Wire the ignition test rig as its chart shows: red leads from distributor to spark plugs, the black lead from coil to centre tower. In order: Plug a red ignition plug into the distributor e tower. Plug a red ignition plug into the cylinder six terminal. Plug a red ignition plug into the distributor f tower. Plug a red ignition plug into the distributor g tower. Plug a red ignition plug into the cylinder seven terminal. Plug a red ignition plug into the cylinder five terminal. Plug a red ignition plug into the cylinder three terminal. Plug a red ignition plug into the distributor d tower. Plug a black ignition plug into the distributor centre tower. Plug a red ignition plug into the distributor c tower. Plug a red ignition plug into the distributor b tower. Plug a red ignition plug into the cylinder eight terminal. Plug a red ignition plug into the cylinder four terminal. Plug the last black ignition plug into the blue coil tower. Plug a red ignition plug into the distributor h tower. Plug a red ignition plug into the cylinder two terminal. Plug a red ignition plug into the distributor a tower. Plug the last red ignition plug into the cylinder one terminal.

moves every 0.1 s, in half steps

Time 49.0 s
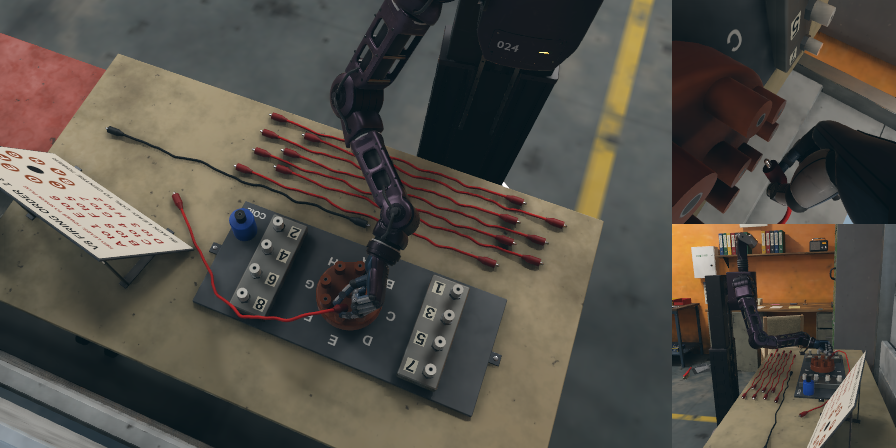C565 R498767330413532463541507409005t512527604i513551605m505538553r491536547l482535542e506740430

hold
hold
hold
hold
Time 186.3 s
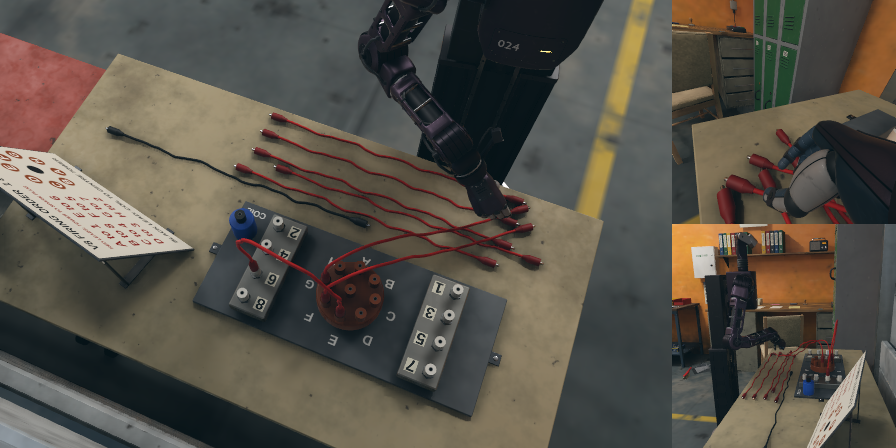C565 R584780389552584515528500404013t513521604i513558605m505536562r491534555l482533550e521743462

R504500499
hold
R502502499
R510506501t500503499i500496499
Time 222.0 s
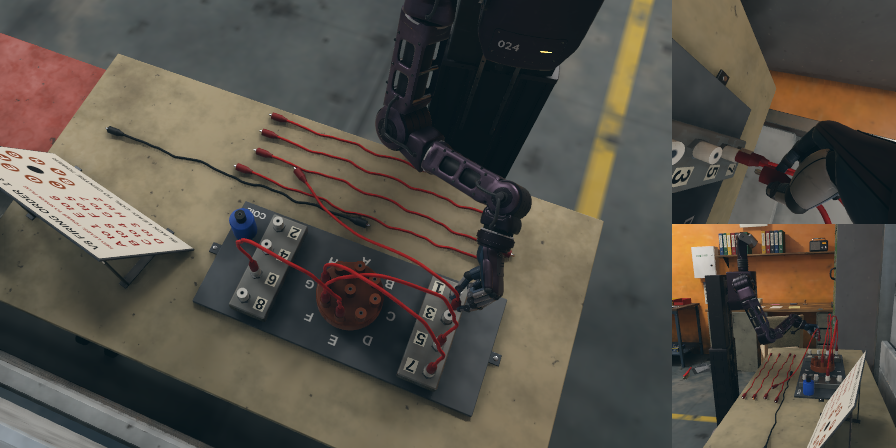C565 R551757329427558463545500411004t513527604i513550605m505538553r491536547l482535543e528742415

hold
hold
hold
hold
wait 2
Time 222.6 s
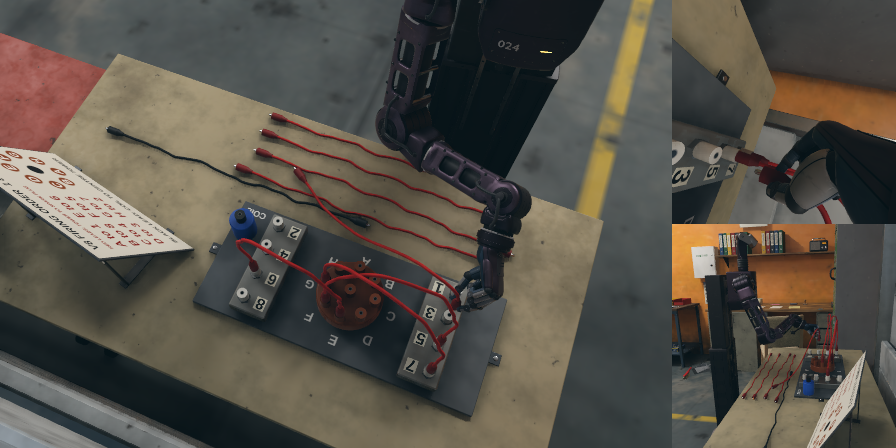C565 R551757329427558463545500411004t513527604i513550605m505538553r491536547l482535543e528742415

hold
hold
hold
hold
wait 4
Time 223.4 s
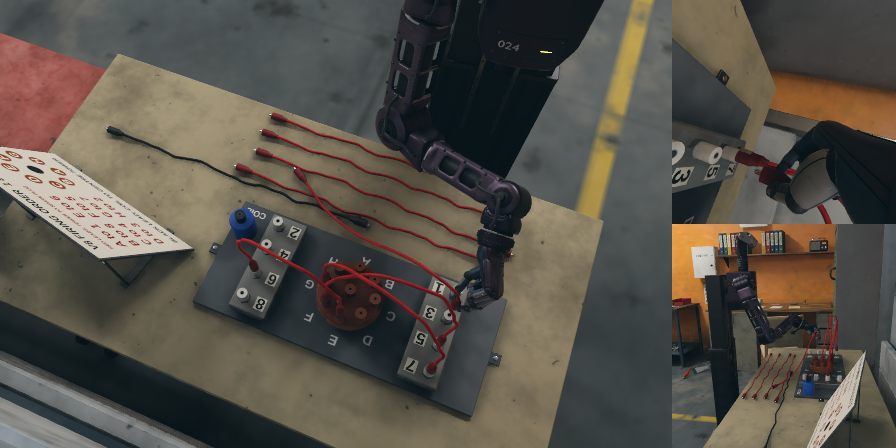C565 R551757329427558463545500411004t513527604i513550605m505538553r491536547l482535543e528742415

hold
hold
hold
hold
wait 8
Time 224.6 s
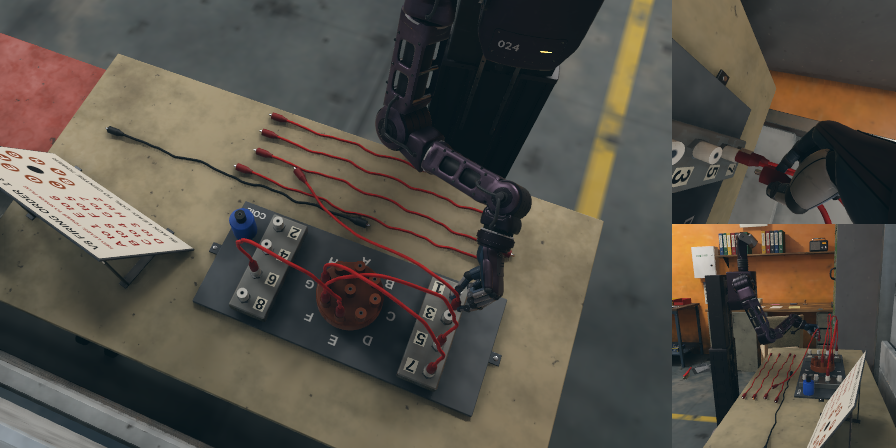C565 R551757329427558463545500411004t513527604i513550605m505538553r491536547l482535543e528742415

hold
hold
hold
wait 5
Rt503526489
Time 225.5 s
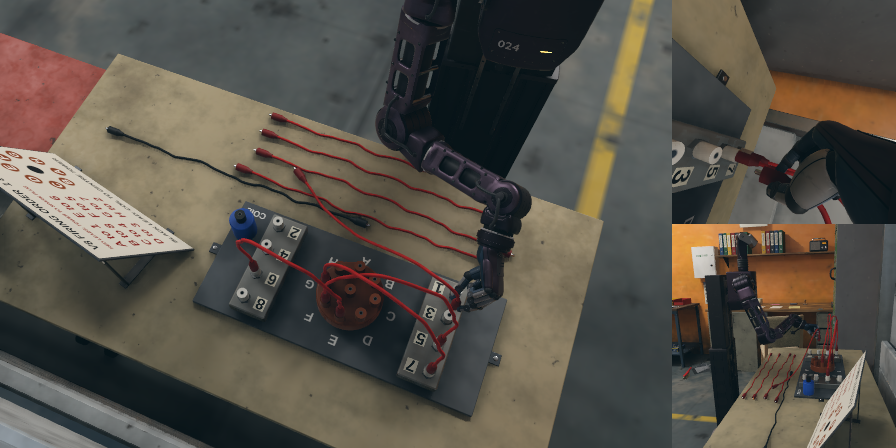C565 R551757329427558463545500411004t512527604i513550605m505538553r491536547l482535543e528742415

hold
hold
hold
hold
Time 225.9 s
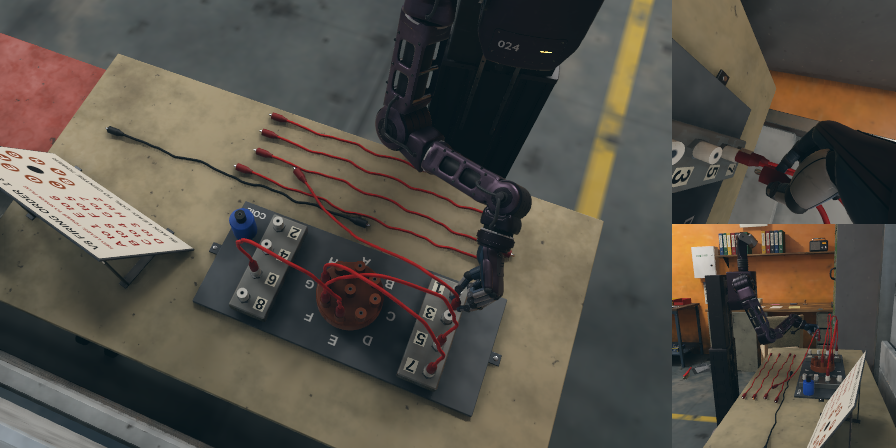C565 R551757329427558463545500411004t513527604i513550605m505538553r491536547l482535543e528742415

hold
hold
hold
hold
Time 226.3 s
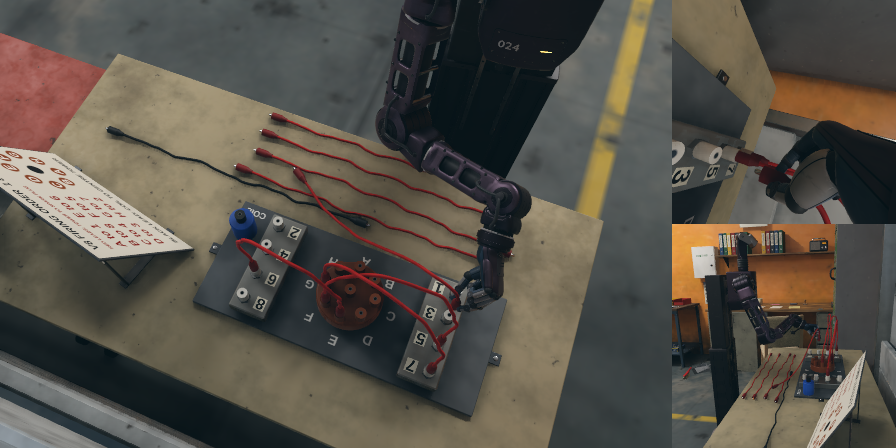C565 R551757329427558463545500411004t513527604i513550605m505538553r491536547l482535543e528742415

hold
hold
hold
hold
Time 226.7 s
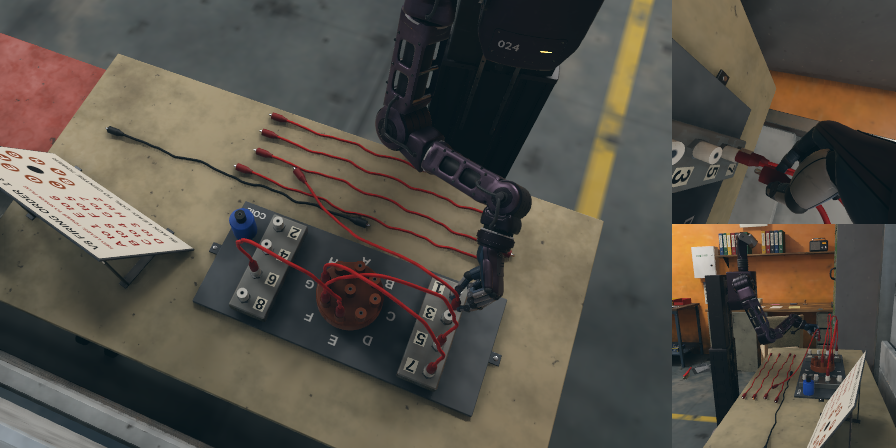C565 R551757329427558463545500411004t513527604i513550605m505538553r491536547l482535543e528742415

hold
hold
hold
hold
hold
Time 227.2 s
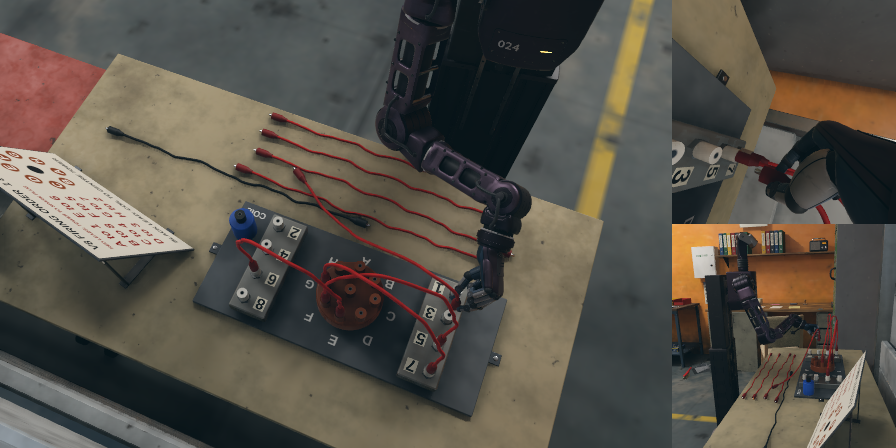C565 R551757329427558463545500411004t513527604i513550605m505538553r491536547l482535543e528742415

hold
hold
hold
hold
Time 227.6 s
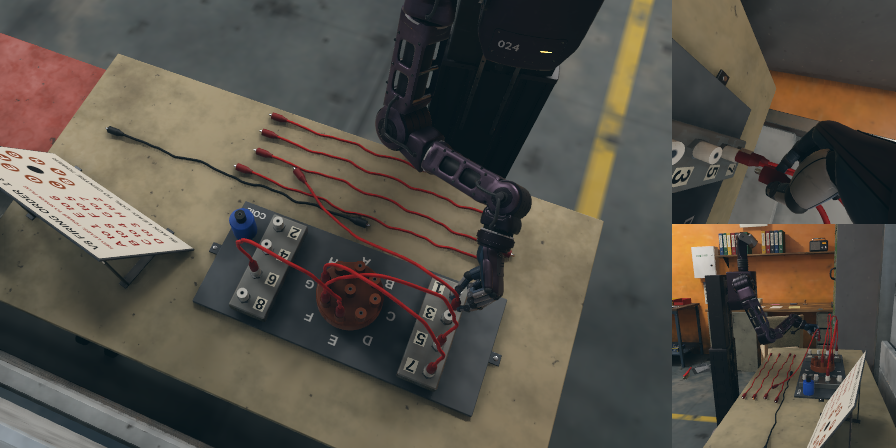C565 R551757329427558463545500411004t513527604i513550605m505538553r491536547l482535543e528742415

hold
hold
hold
hold
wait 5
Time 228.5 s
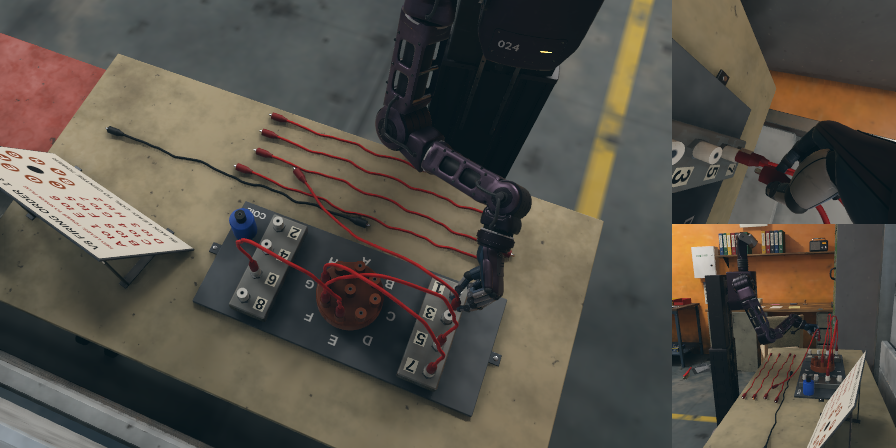C565 R551757329427558463545500411004t513527604i513550605m505538553r491536547l482535543e528742415

hold
hold
hold
hold
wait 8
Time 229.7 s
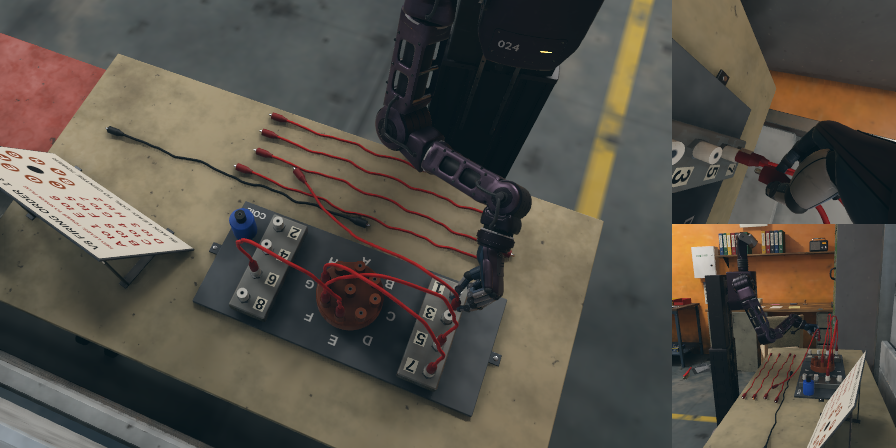C565 R551757329427558463545500411004t513527604i513550605m505538553r491536547l482535543e528742415

hold
hold
hold
hold
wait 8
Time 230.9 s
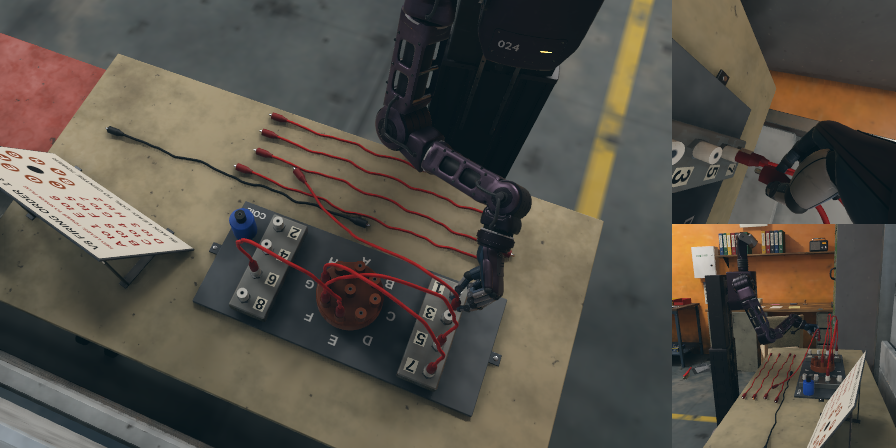C565 R551757329427558463545500411004t513527604i513550605m505538553r491536547l482535543e528742415

hold
hold
hold
hold
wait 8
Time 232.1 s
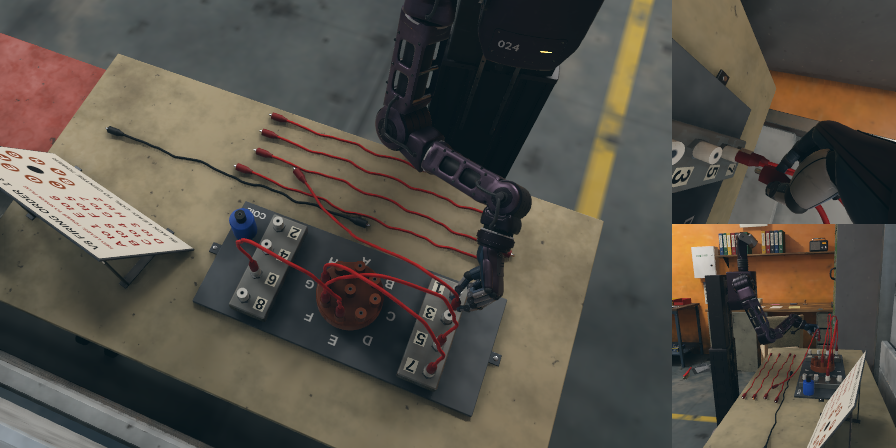C565 R551757329427558463545500411004t513527604i513550605m505538553r491536547l482535543e528742415

hold
hold
hold
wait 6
R503508501499500503500
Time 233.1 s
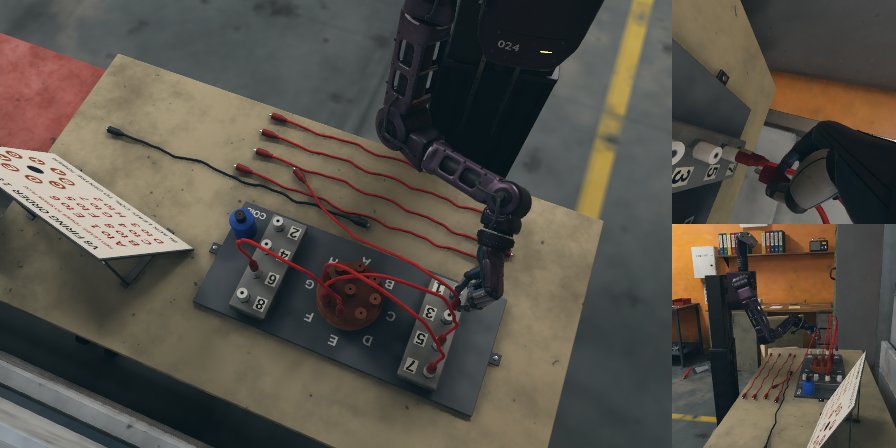C565 R551757329427558463545500411004t513527604i513550605m505538553r491536547l482535543e528742415

R503516501501500504500
R503526501502500506500
R504534499503500505500
R504538499503500505500
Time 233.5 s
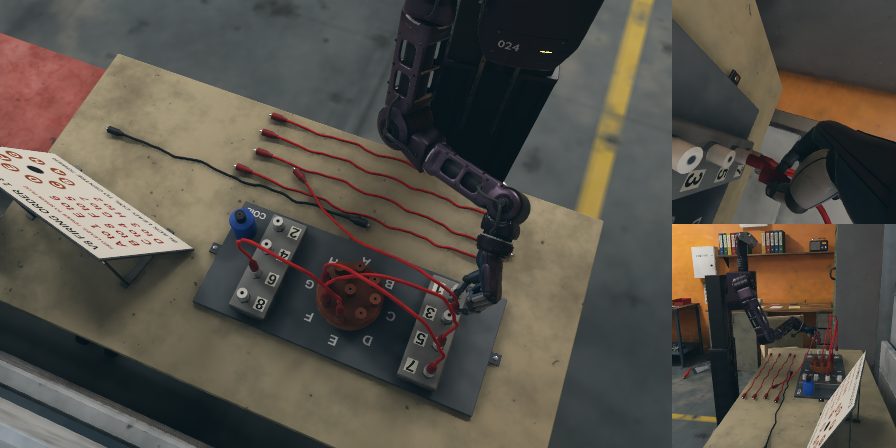C565 R551762329425556464545502411004t513527604i513550605m505538553r491536547l482535543e529743416

R503538501
R501532502499498503500
R501528502
R501520502501500502500
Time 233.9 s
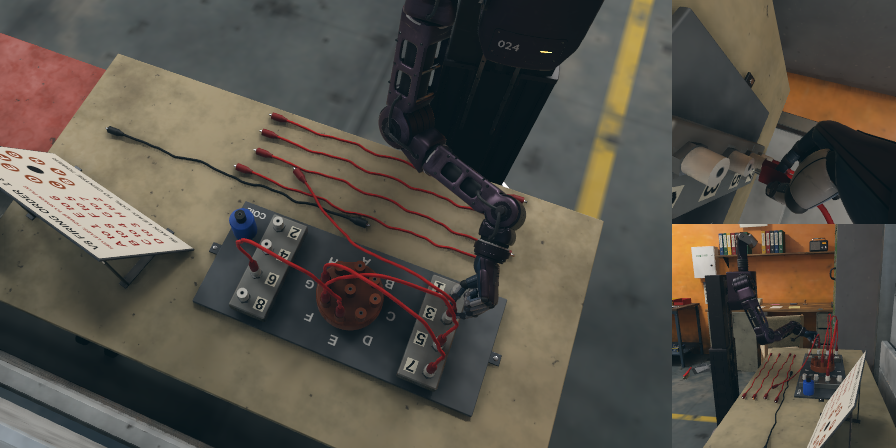C565 R551769329424554464545504411004t513527604i513550605m505538553r491536547l482535543e530743417

R503516501
R503508501
Rt502526488i505477489
hold
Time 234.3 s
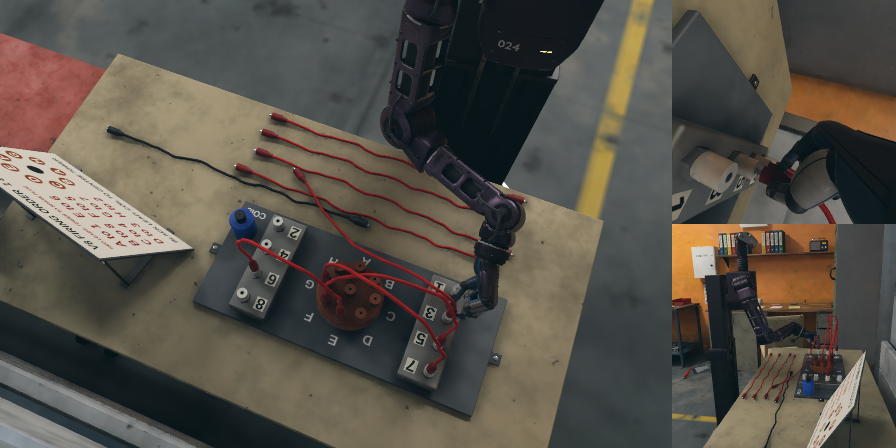C565 R551771329424554464545504411004t513527604i513550605m505538553r491536547l482535543e531743417

hold
hold
hold
hold
hold
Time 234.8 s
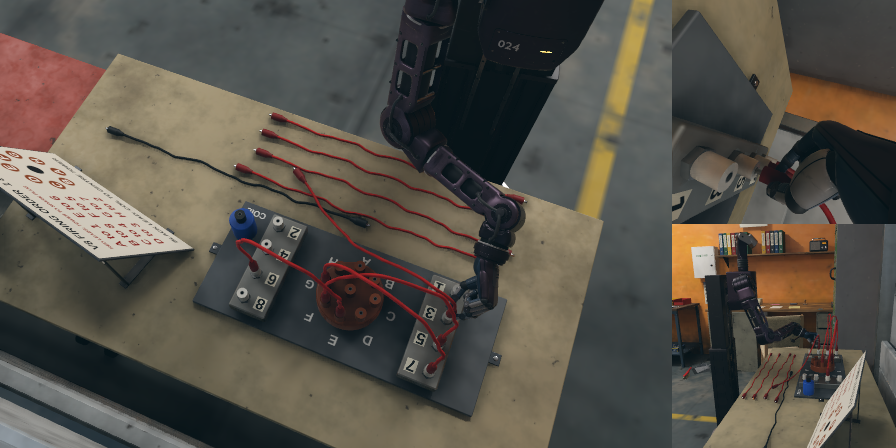C565 R551771329424554464545504411004t513527604i513550605m505538553r491536547l482535543e531743417

R498504501498500497500t504532483i506470483
R499508503497500495500t504533482i507468482
R496514505t505534482
R494518506t505533482i507468481
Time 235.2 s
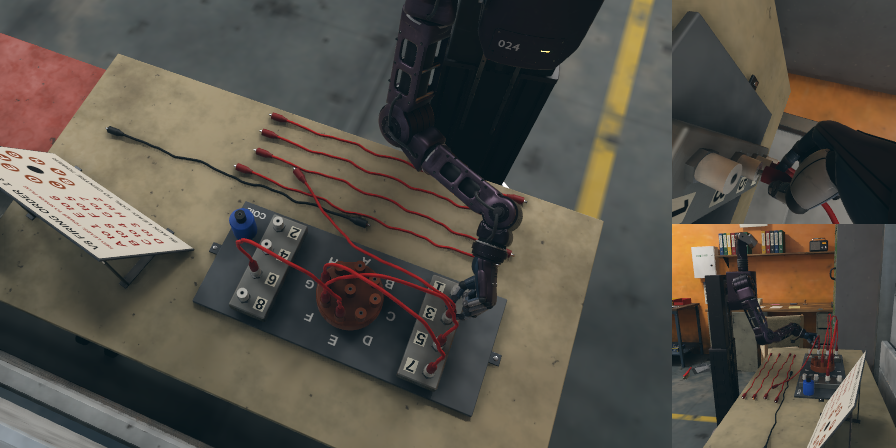C565 R551772330425555463545501411003t512529603i513551606m505538553r491536547l482535543e530743418

R493524507
R491528508
R490528507
R490528507t508530484i508465479
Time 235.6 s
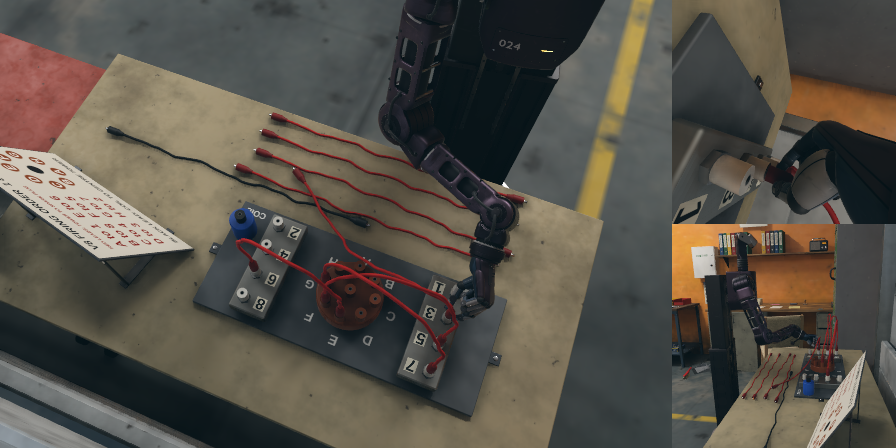C565 R551774330425555462546500411002t508531602i513553606m505538553r491536547l482535543e530744419

hold
hold
hold
hold
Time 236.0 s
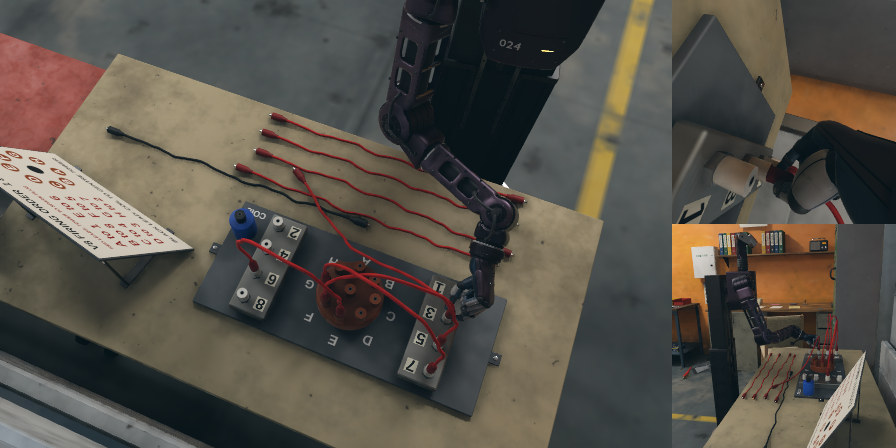C565 R551774331425555462546500411002t508531602i513553606m505538553r491536547l482535543e530744419

R496506498t507522490i506471486
R503496493t502508498i502489497
R503496493t500499500i500501500
R502496496t499498499i499504500
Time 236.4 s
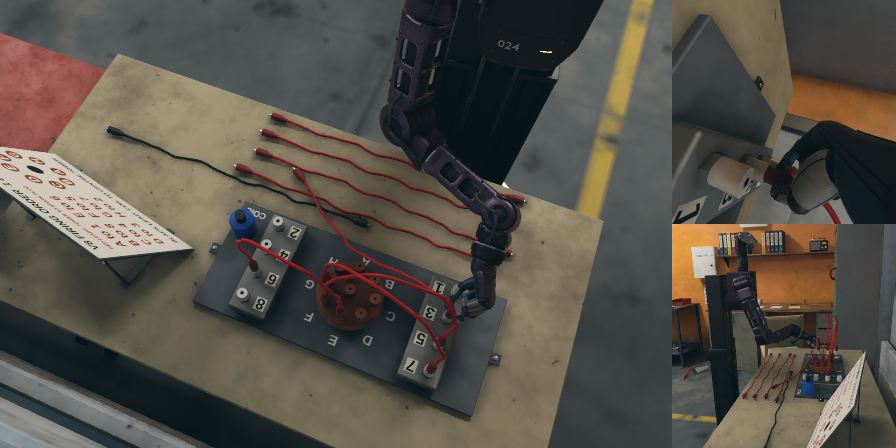C565 R551774330425555463545502411005t508528603i513553606m505538553r491536547l482535543e531744418

R506494498t499497499i499506500
R514490503t502495501m500498503r500500503l500499503
R523486509t503494502i500501500m500499503r500499503l500499502
R530484516t504496502m500499506r500498506l501498505
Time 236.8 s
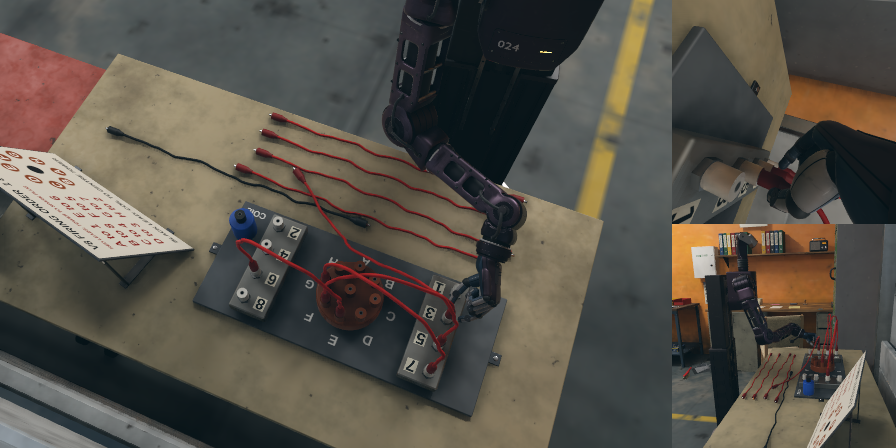C565 R554772331425555463545502411013t510522604i512559606m505537555r491535549l482534545e532744418

R537476523r500500504l500499503
R537468533r500500502l500500503
R517456554495500496500m500500502r500500502l500500501e514516553
R488452575492500491500m500500502l500500501e505522590
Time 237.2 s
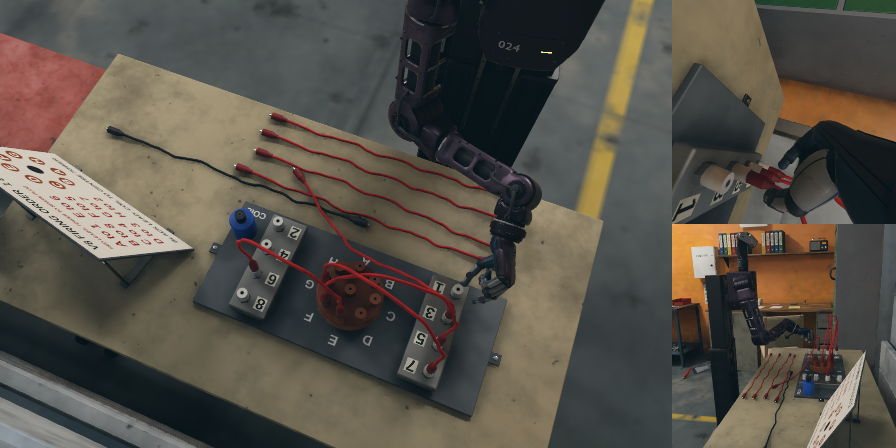C565 R559766338426556463545501411014t512521605i512558606m505536559r491534553l482534548e535746423

R447458586489504488500r500500502e470516607
R416472583487506484500m500500502l501500501e448506609
R395490573486508483500r500500501e436494610
R387502561487512484500
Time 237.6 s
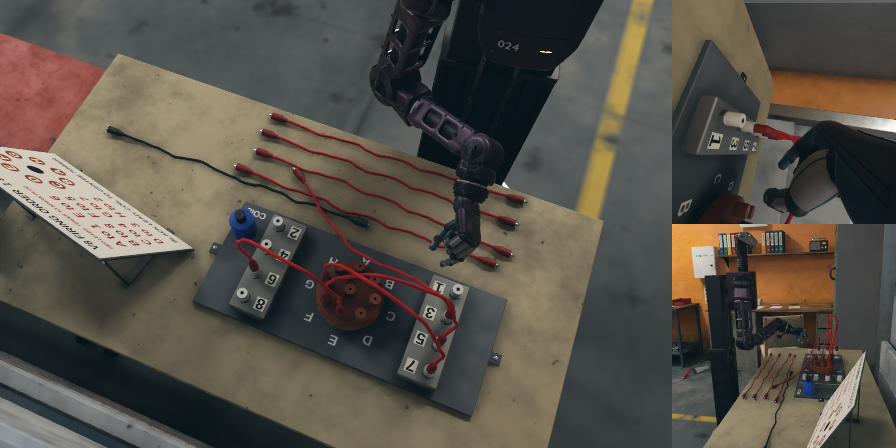C565 R542760355432562460541487410013t512521605i512558606m506536562r491534555l482533549e526747445

R385512551490518485500l500499501
R383518545490522485500
R382524543493526486500
R384528542494532487500
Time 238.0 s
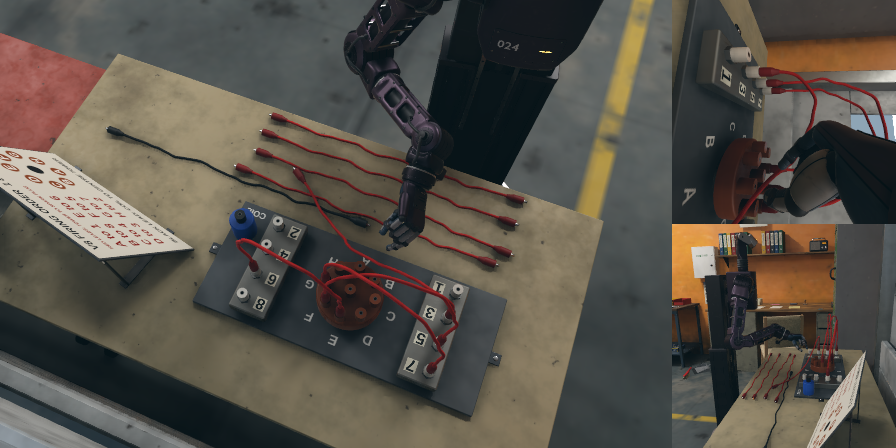C565 R517764365433567467524478406013t512521605i512558606m506536562r491534555l482532550e513742460

R386530542498538489500e475478538
R389530543502544492500e486486526
R394530542504550492500e501496512
R402530544508556494500e514506500
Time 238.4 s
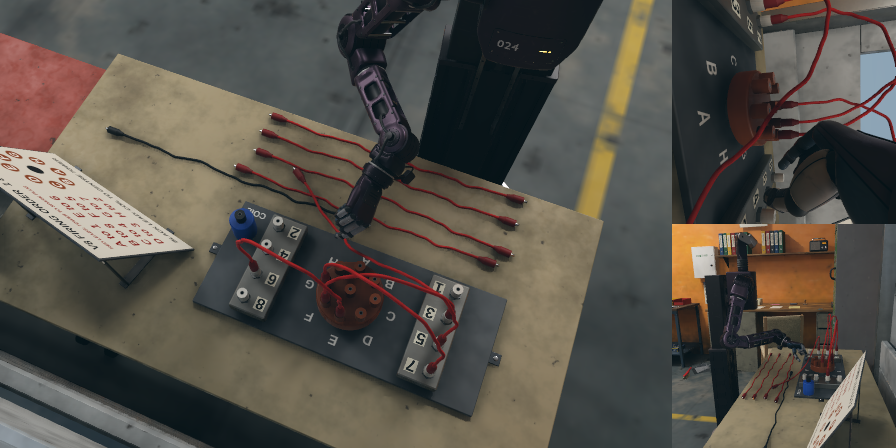C565 R495770374431572489493478403013t512521605i512558606m506536562r491534555l482532550e509738466

R416528544511558495500e531516489
R432524546512556497500e555526482
R444524549515556497500e578532477
R456522556516556499500e589532467
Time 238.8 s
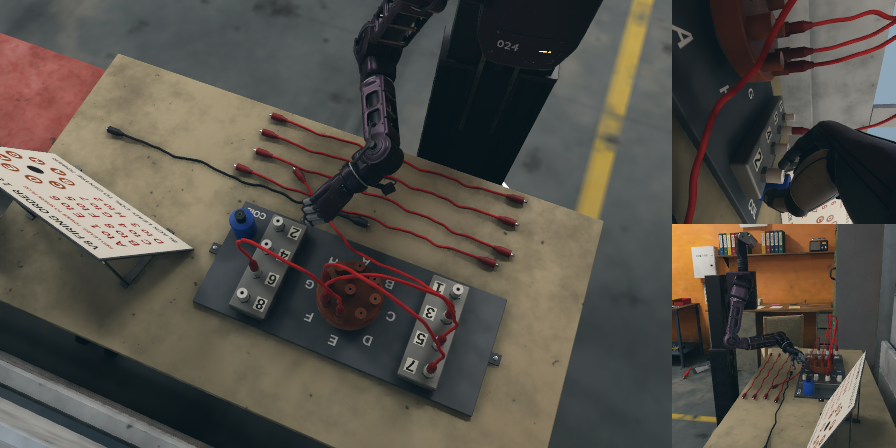C565 R480775385435573522455487412013t512521605i512558606m506536562r491534555l482532550e519743464

R468520564518556498500e583526466
R478518575518556498500e579520467
R490514582518552498500e586514471
R502512583516544499500e588508477
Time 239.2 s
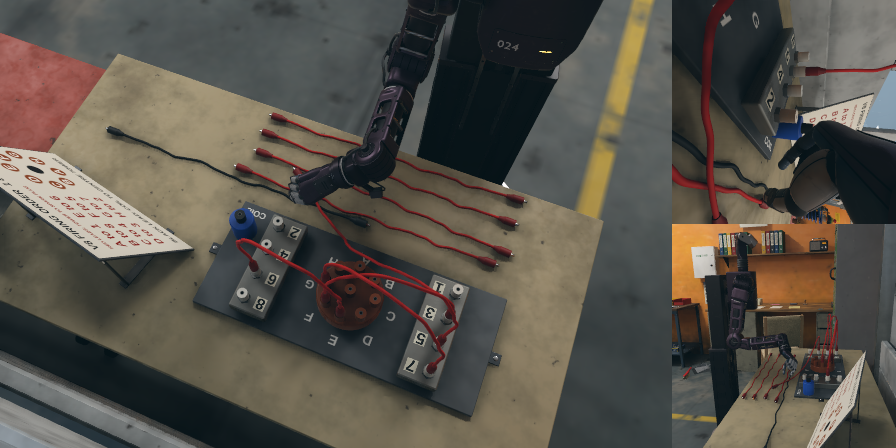C565 R476779401450570551426496433013t512521605i512558606m506536562r491534555l482532550e535747459

R512508572513534501500e559502494
R513504556510524501500e529498507
R510502529
hold
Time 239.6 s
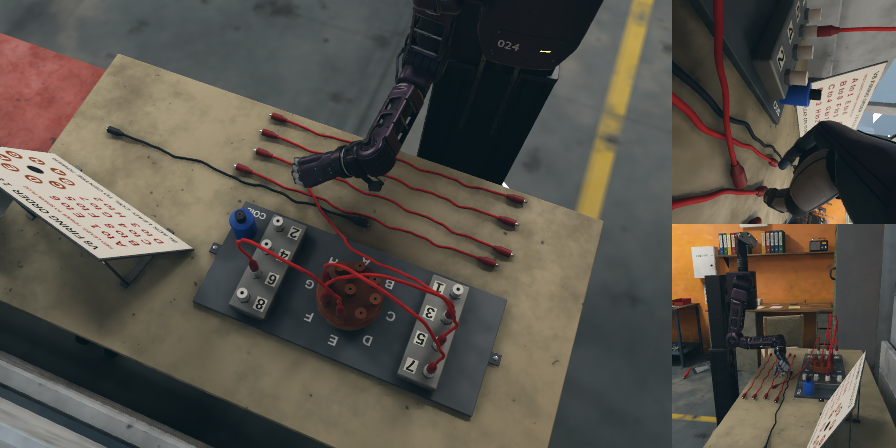C565 R477779411458567561418499443013t512521605i512558606m506536562r491534555l482532550e543747459

R504500499
hold
hold
R495520503498502497500t500498500i500501500
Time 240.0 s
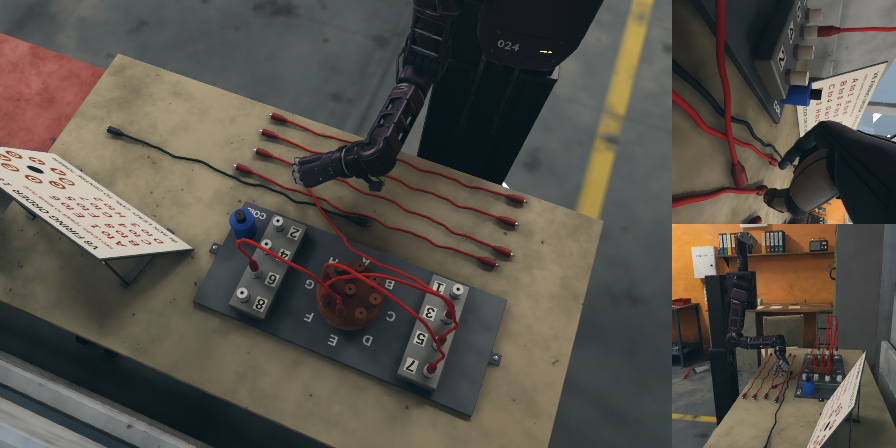C565 R478780411458567561417500444013t512521605i512558606m506536562r491534555l482532550e543747459

R487540509494502494500
R485552510
R490552507496500498500
R495542503
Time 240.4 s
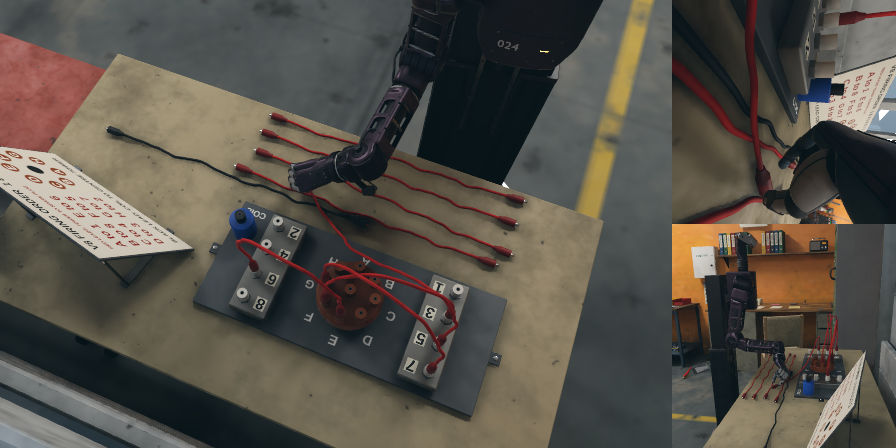C565 R475790413461570559417500444016t512519605i512559606m506536562r491534555l482532550e542747459

R498528501
R501514502
hold
hold
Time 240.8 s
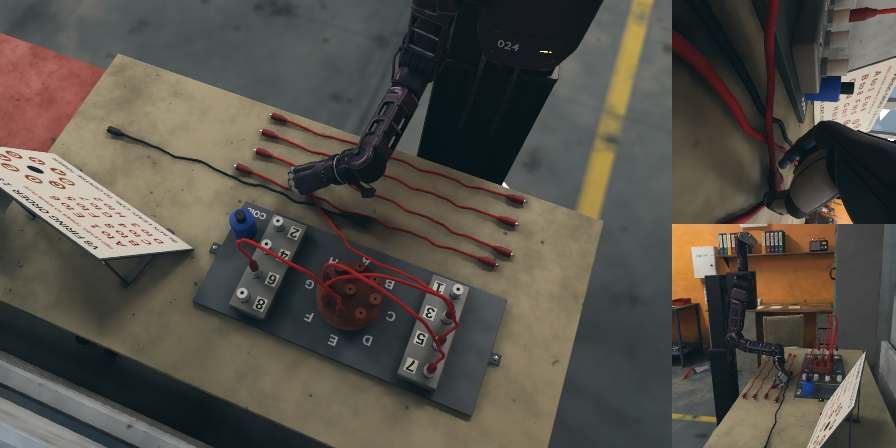C565 R475793413461571559417500444016t512519605i512559606m506536562r491534555l482532550e542747459

hold
R504500499t501507500i501492500
R507500503
R507500503i501492499
Rt500506499i501492499
